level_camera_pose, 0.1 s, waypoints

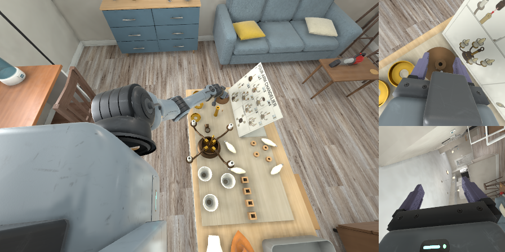R 452 240 -420, 98 -18 3, 16 95 26, 94. L 257 854 702, 44 74 51, 75 0 -66, 62. Base. Head 85 63. Camera 1722, 0 89 45, 100 0 0
R613560145598482503516595526094 L564714425544574551575500434062 B500500500 E500500

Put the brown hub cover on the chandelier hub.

L564721426544574551575500434062 B500499500
